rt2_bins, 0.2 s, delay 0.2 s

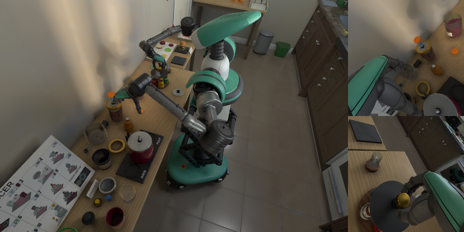R 443 -221 143, -1 0 -100, -78 -62 1, 35, tips 15 20 125, 23 70 126, 7 70 125, -10 40 66, -22 39 60. L 345 391 355, 0 0 -100, -94 34 0, 96, tips 15 12 123, 21 -106 124, 4 -106 125, -13 -107 122, -28 -104 102. Base. Camera -8 931 996, 17 -64 -75, -95 -31 6

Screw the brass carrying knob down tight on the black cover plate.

0 128 128 128 128 128 128 218 129 139 125 128 123 126 128 123 126 128 128 125 128 128 127 128 128 128 128 128 128 0 128 128 128 128 128 128 128 128 128 128 128 128 128 128 128 128 128 128
